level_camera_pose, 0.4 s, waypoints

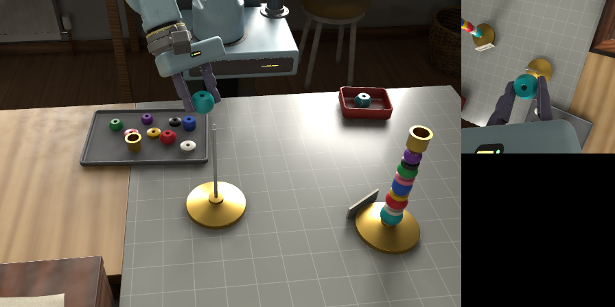R -59 434 596, 34 79 -52, -84 0 -54, 35. Camera 656, 0 67 74, 100 0 0
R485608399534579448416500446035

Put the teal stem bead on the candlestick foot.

R490609393534579449416501446000
